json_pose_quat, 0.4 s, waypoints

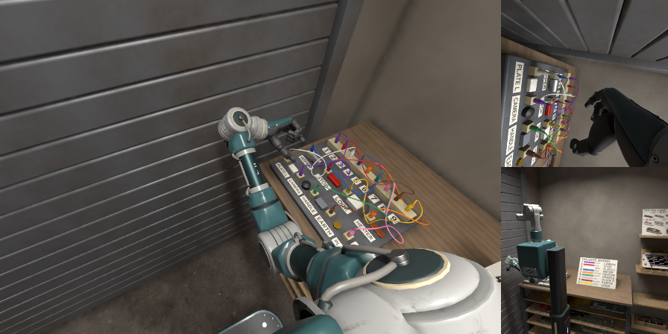R 471 -357 1055, -65 -53 -55, 62 -78 3, 47, tips 15 5 123, 15 89 124, 7 43 74, -10 41 65, -21 39 59. Base. Head -25 52. Camera 122 -34 1542, 56 -26 -79, -42 -91 0
{"arm": {"position": [0.471, -0.357, 1.055], "rotation": [0.167, 0.833, 0.283, -0.445], "gripper": 0.047, "thumb": [0.015, 0.005, 0.123], "index": [0.015, 0.089, 0.124], "middle": [0.007, 0.043, 0.074], "ring": [-0.010, 0.041, 0.065], "little": [-0.021, 0.039, 0.059]}, "base": [0.000, 0.000, 0.000], "head": [-0.437, 0.906]}

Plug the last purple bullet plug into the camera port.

{"arm": {"position": [0.462, -0.337, 1.118], "rotation": [0.140, 0.847, 0.262, -0.442], "ring": [-0.010, 0.041, 0.066]}, "head": [-0.436, 0.906]}
